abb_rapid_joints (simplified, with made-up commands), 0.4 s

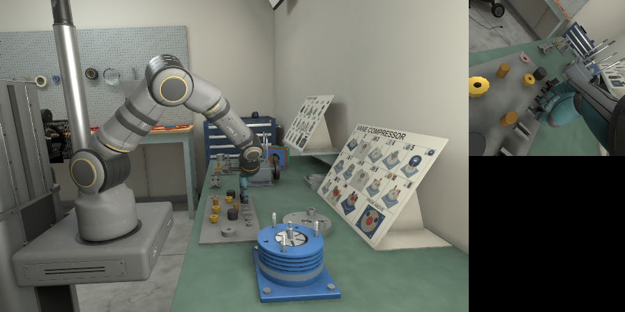R joints 17 39 47 108 14 31 -83, 408 256 48, 0 0 -100, -2 100 0, 14, tips 13 26 104, 20 53 106, 5 53 105. Torso joints 487. Base. Camera 363 -629 368, 2 98 -20, 100 -2 -4
MoveAbsJ [17.3,39.3,47.5,108.0,13.9,30.9,-82.8], v10, fine, tool0;
g_MoveTo 14.4;
Set_thumb [13.2,25.7,104.4];
Set_index [19.9,52.8,105.6];
Set_middle [4.9,52.6,105.0];
Set_torso [486.7];
Set_base [0.0,0.0,0.0];

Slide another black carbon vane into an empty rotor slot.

MoveAbsJ [17.5,39.1,47.6,108.3,14.0,30.8,-82.8], v10, fine, tool0;
g_MoveTo 1.4;
Set_thumb [12.6,31.8,104.4];
Set_index [20.0,43.2,105.2];
Set_middle [4.9,45.3,105.1];
Set_base [0.0,0.1,0.0];
